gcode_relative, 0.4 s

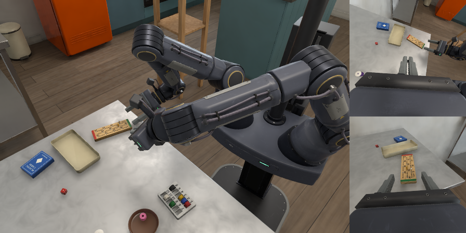R 316 -477 52, 83 -38 -40, -42 -91 0, 75. L 497 -245 262, -7 -74 -67, -99 -3 14, 3. Camera 819 145 799, -57 -44 -69, -62 78 0

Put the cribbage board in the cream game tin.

T1 G91 G1 X3.8 Y-1.3 Z-3.5
T2 G91 G1 X0.0 Y0.0 Z0.0 A0.0 B0.0 C0.0 S0.1
